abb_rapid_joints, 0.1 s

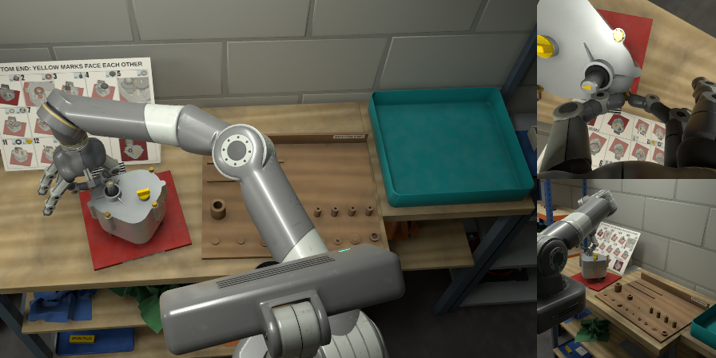R joints -11 71 65 60 -89 95 -67, 625 435 167, 0 0 -100, -20 98 0, 4, tips 0 -15 158, 30 110 168, 0 12 160, -30 109 169. Torso joints 867. Base. Camera -229 240 1441, 52 -15 -84, -21 -98 4
MoveAbsJ [-10.5,71.3,64.5,59.9,-89.1,94.6,-66.5], vmax, fine, tool0;
g_MoveTo 3.7;
Set_thumb [0.0,-14.6,157.8];
Set_index [30.3,110.2,167.5];
Set_middle [0.0,12.4,160.1];
Set_ring [-30.3,109.1,168.6];
Set_torso [866.5];
Set_base [0.0,0.0,0.0];

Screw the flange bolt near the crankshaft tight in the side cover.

MoveAbsJ [-10.6,71.4,64.3,59.6,-88.9,94.6,-65.3], vmax, fine, tool0;
g_MoveTo 0.0;
Set_thumb [0.0,-10.6,154.9];
Set_index [30.3,102.3,172.0];
Set_middle [0.0,3.9,155.5];
Set_ring [-30.3,101.3,173.5];
